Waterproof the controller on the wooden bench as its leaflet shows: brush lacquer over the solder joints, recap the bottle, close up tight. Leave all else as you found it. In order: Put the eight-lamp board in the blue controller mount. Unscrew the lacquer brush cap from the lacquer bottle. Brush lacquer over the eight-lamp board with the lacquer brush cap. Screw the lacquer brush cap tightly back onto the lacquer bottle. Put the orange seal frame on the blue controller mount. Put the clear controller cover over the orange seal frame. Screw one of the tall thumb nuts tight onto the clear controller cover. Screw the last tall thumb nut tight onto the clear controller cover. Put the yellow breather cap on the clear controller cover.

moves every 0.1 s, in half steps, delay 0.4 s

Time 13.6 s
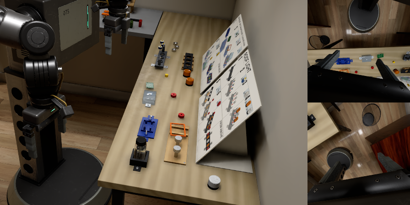C532 R447652426500600500460500408110e388563431 L481632546500600500540500592110e511543599

hold
R500496500 L500496500
R500486500e500486500 L500486500e500486500
R500470500e500470500 L500470500e500470500
R499456502e500458500 L499456502e500458500
R499448502e499452502 L499448502e499452504
R499444502e499450504 L499446502e496450505
R500450500e499454502 L500452500e497454501
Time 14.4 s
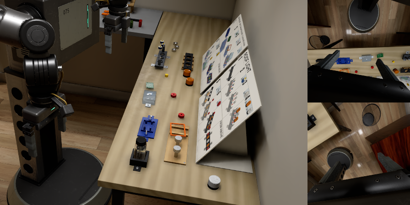C532 R447650426500600500460500408110e388562432 L481630546500600500540500592110e511542599

R500458500e500458500 L500458500e500458500
R500460500e500458500 L500458500e501458498
R500460500e500458500 L500460500e501458498
R500456500e500456500 L500458500e500458500
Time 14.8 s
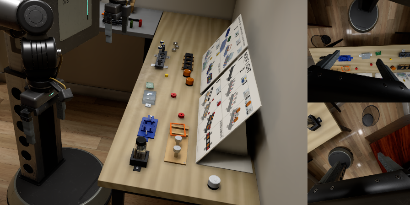C532 R446639427500600500460500408110e388552432 L481620547500600500540500592110e511533600

R499460502e500460500 L501460503e500460500
R500460500e501460498 L499460502e502460501
R500460500e501460498 L499460502e501460498
R500460500e501458498 L500460500e501458498
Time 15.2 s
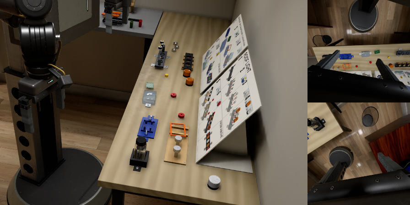C532 R447631426500600500460500408110e388543432 L481611546500600500540500592110e511524600

R500472500e501466496 L500472500e504466495
L500486500e504482495
hold
hold
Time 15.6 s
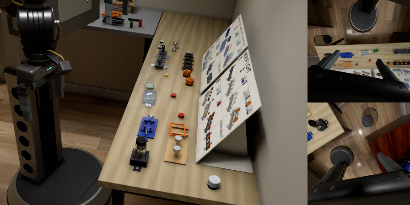C532 R447622426500600500460500408110e388535432 L481602547500600500540500592110e511515600

hold
R499496502
hold
B508500494
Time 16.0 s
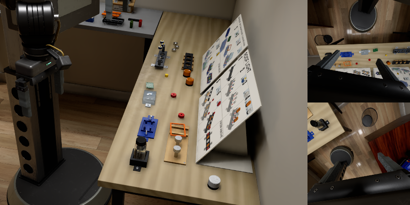C532 R446620426500600500460500408110e388530431 L481600546500600500540500592110e512511599

B520500485
B528499478
B525500481
hold
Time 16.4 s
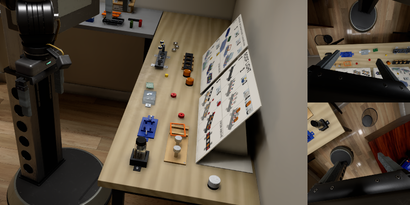C532 R446619427500600500460500408110e388530431 L481600546500600500540500592110e512511599

L494498504
hold
hold
hold
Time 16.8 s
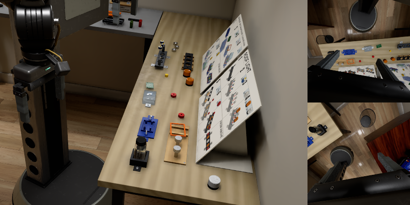C532 R449620420500600500455500411110e389530429 L489600538499600500544500590110e521511590

hold
hold
hold
hold
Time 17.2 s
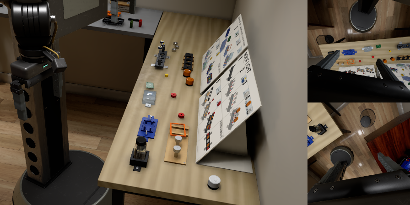C532 R446618422501600499455500411110e389530429 L486599540500600500545500590110e521511589

hold
L500502504500498500460
L512520509500486500460
L520542520500472500460
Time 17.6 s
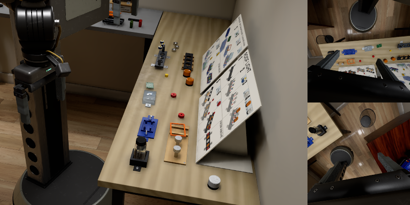C532 R448620420500600500455500411110e389530428 L489600538500600500544500590110e521511589

L528568539500452500460
L534586556500438500460
L540600564500428500500
L543604566500422500500e559570514
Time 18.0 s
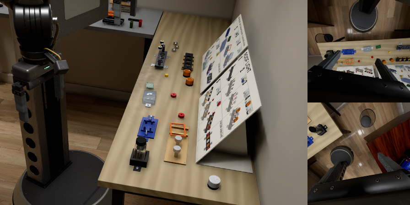C532 R447619421500600500455500411110e389530429 L489603540500600500538500592097e522512589

L543610566500420500500e556576515
L542608563500422500500e557582519
L542608565500420500500e555592523
L543608566501420498500e551596528
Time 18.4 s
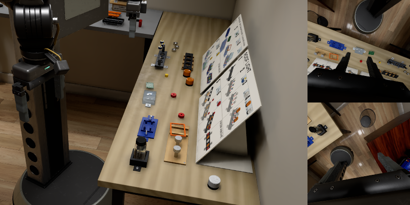C532 R447619421500600500455500411110e389530429 L496621551500600500493500600050e533523591

L543608566499422497500
L542610565498422499500
L539610560500422500500
L536610557500424500500
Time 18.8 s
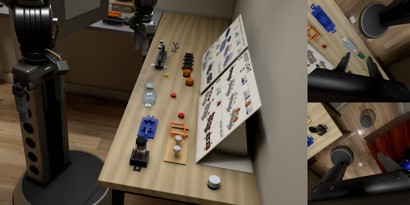C532 R447619420500600500455500411110e389530429 L505644565499600500440499580050e545541595

Re498500499 L530596546501434498500e518588554
L523582535501446498500e511582551
L514560520499462497500e506572545
L506540511498474499500e499550530
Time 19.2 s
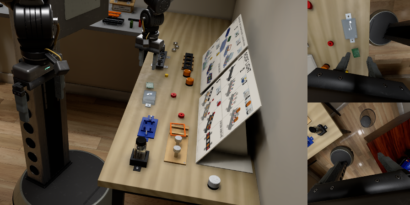C532 R447619421500600500455500411110e389530429 L513667578499600500406499535050e555563606

L503518503e498520510
L501504498500496500500e500504500
Le500502500
hold
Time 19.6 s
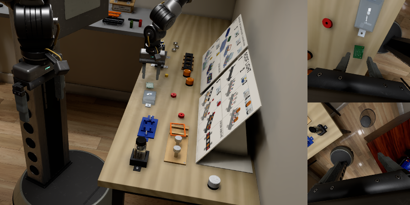C532 R447619421500600500455500411110e389530428 L517682584500600500400500503050e557581617

hold
hold
hold
hold
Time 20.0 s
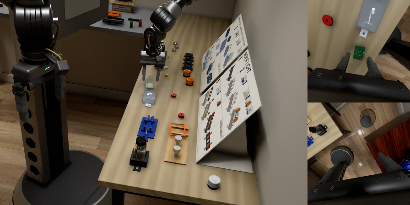C532 R447619421500600500455500411110e389530428 L518684584500600500400500497050e557584619

L500518500
L500536500
L500542500
L500532500
L500518500
hold
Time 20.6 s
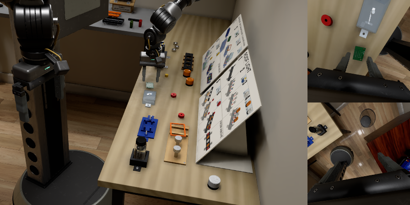C532 R447619421500600500455500411110e389530428 L518687584500600500400500497050e557585619

hold
L500500500500500500481
hold
hold
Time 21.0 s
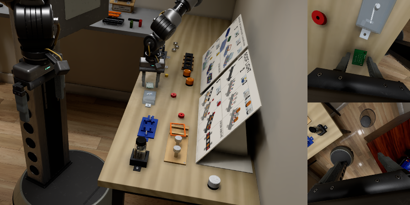C532 R448619421500600500455500411110e389530428 L518692584500600500400500497050e557591619

hold
hold
hold
L498480499
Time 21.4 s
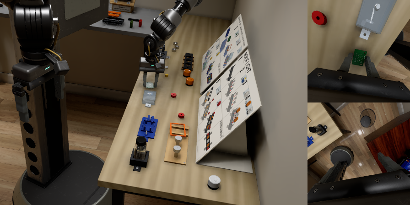C532 R447619421500600500455500411110e389530428 L518692584500600500400500497034e556591619

L498456493500502500500
L499436474500504500500
L500430451500506500500
L499444425500506500500e493442429
L497462407500506500500
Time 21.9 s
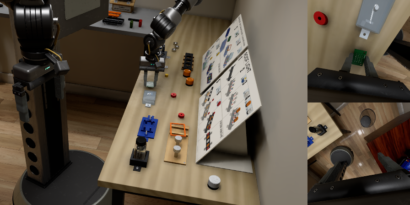C532 R447619421500600500455500411110e389530428 L518691584500600500400500497033e557590619

L497480396500506500500
L497492394500506500500
L497498394500506500500
L497500396500506500500
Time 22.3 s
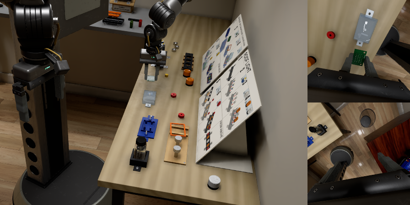C532 R447619421500600500455500411110e389530428 L518678575500600500400500500033e557579610

L499500397500506500500
L497500394498506499500
L497500394498506499500e456496423
L499500397498506499500
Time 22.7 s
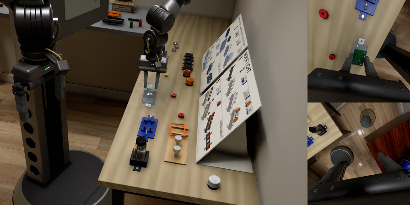C532 R447619421500600500455500411110e389531429 L517676550500600500400500505033e552576592

L499504395499506497500
L499512397498506499500
L498524416500504500500
L499532435498504499500
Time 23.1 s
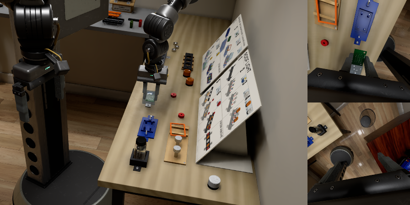C532 R447619421500600500455500411110e389530429 L517676528500600500400499510033e544577576

L500534466
L502530490
L502520501
hold
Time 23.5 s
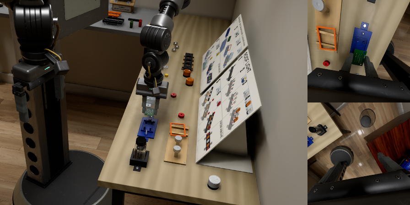C532 R447619420500600500455500411110e389530429 L517679508499600501401499513033e532579561

hold
hold
hold
hold
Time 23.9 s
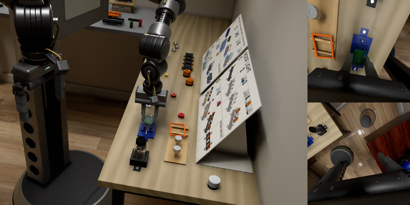C532 R447619421500600500455500411110e389530429 L517684506500600500401500514033e528584557

hold
hold
L499508502
L497516503
hold
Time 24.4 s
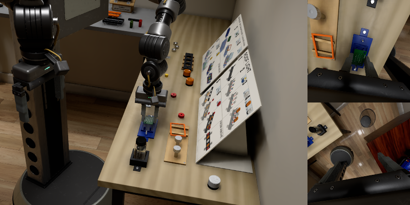C532 R447619420500600500455500411110e389530429 L517684506500600500401500514033e528584558

hold
L500500500
hold
hold
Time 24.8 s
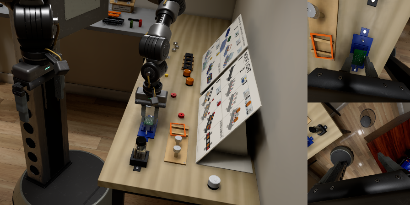C532 R447619421500600500455500411110e389530429 L517686506500600500401500514033e528585558

hold
L500502500
L500506500
L499508502
L499508502
L502510501
L502510501
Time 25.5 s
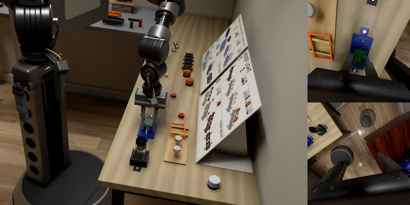C532 R447619421500600500455500411110e389530429 L517687506500600500401500514033e528586557

L500508500
L500500500
hold
hold
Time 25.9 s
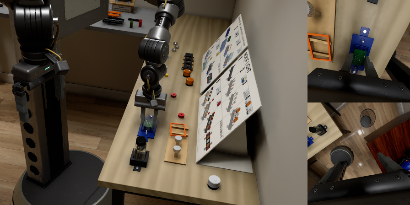C532 R447619421500600500455500411110e389530429 L517689506500600500401500514033e527587557

hold
hold
hold
L500500500500500500513
hold
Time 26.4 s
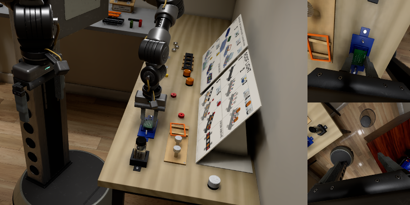C532 R447619421500600500455500411110e389530429 L517689506500600500401500514033e527588557

hold
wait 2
L499498502
L499498502502500501524
L501484503
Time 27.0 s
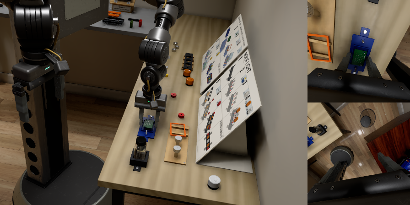C532 R447619421500600500455500411110e389530429 L517689506500600500401500514046e527588557

L501466503
L504450523498498499500
L506442552
L510450581500498500500
L512468597502498501500
L511482605502496501500
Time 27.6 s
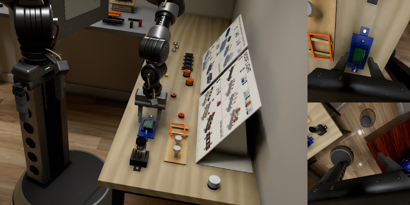C532 R447619420500600500455500411110e389530429 L517687506500600500401500514056e528585557

L511490605
L511494605
L513496606502498501500
L513496608502496501500
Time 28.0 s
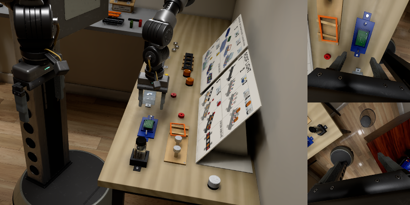C532 R447619421500600500455500411110e389530429 L518676520500600500401500513070e539577569

L511496607e534490584
L510494598500498500500e528488579
L509494583500498500500e520492570
L507496565e515496557
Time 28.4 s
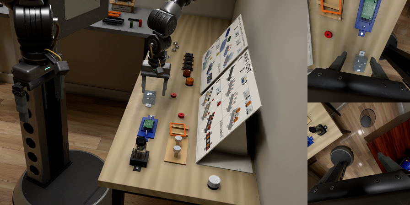C532 R447619420500600500455500411110e389531429 L520674542500600500401500511070e549575586

L505498543e509496538
L503498520
hold
L499502502
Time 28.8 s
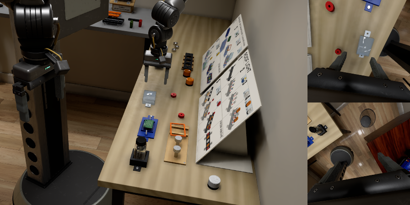C532 R447619421500600500455500411110e389531429 L523673562501600500400501509070e555573603

hold
hold
R499500502
R497502503503502499500
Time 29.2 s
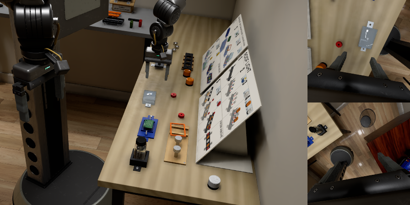C532 R447619421500600500455500411110e389530429 L523673568500600500400500509070e556573608

R492508505507506498500
R488514508510512497500
R484520513514516497500e479522494
R481526521519518494500e470528495
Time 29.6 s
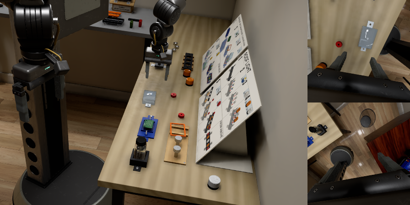C532 R447619421500600500455500411110e389531429 L523673568500600500400500509070e556573608

R480532529524520494500e462538492
R482536536528524494500e461550490
R484540543534526496500e460562487
R488544553539526493500e459572489
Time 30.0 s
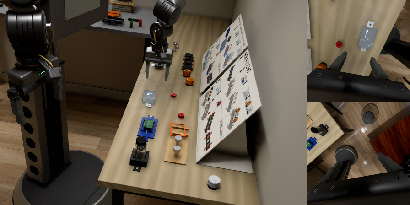C532 R445623423502600508447508415110e385534427 L523673568500600500400500509070e556573608

R495546562543526495500e459578489
R502546574547526494500e465588491
R511542583551524496500e473600492
R521540596555520497500e480610490
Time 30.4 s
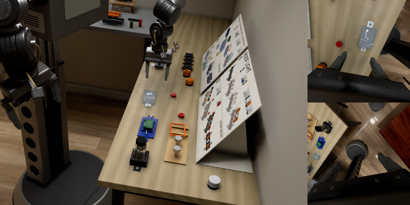C532 R441631431509595529434528430110e377544425 L523673568500600500400500509070e556573608

R533536600556516498500e496618494
R540530603555510497500e508618497
R548524598548504499500e524612498
R555518587535498498500e543594495
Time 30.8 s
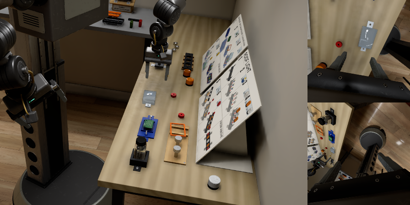C532 R441639444519583553426547453110e369562423 L523673568500600500400500509070e556573608

R555518574524494498500e550584498
R556516566514492497500e560566495
R557514558506490496500e569552494
R560512557500486496500e580538492
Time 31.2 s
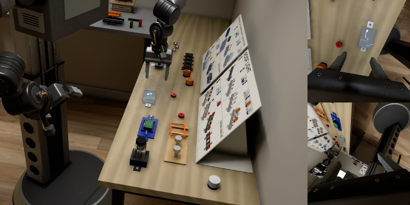C532 R450646467524555580423562481110e371586422 L523673568500600500400500509070e556573608

R558512556495484496500e588530493
R557508554493482495500e593516493
R553506552491480496500e596502494
R550504549484480496500e600490495
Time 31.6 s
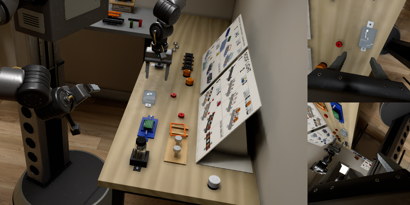C532 R462649481520547586426565482110e383601421 L523673568500600500400500509070e556573608

R546504543480480497500e601478498
R540504535477480498500e603466501
R539504528475480497500e601456504
R534504517471480498500e593446508
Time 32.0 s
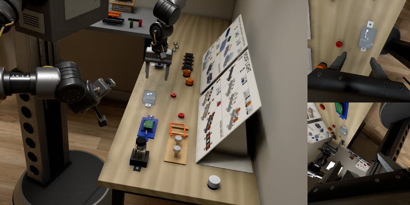C532 R474651492509551586431565468110e403605420 L523673568500600500400500509070e556573608

R532502506469482497500e588436510
R530502494465482495500e580426514
R529500485464484495500e575424518
R528498476464488495500e566424519
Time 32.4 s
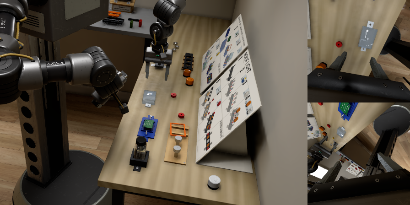C532 R482652499498564577439560448110e424599420 L523673568500600500400500509070e556573608

R527496468464490495500e556418521
R526492461464490495500e550416526
R526488454464492495500e543418527
R525484452464494493500e534424528
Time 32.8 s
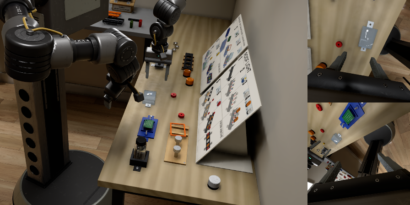C532 R489653498492581558448546428110e441585423 L523673568500600500400500509070e556573608

R524482449466494494500e528426528
R521480450468496494500e524432528
R518478453472498496500e518438526
R516478457476498495500e512446524
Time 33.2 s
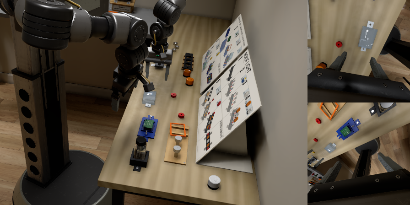C532 R494651489493593535454528416110e452568428 L523673568500600500400500509070e556573608

R515480461479498494500e509454523
R511482466481500495500e506460519
R508484473486500497500e503470514
R505486481490500498500e504478512
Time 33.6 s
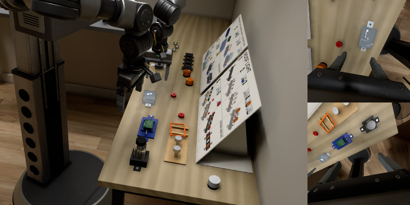C532 R498647479496599514457511410110e457554434 L523673568500600500400500509070e556573608

R502492488494500500500
hold
R501500498498500499500
hold
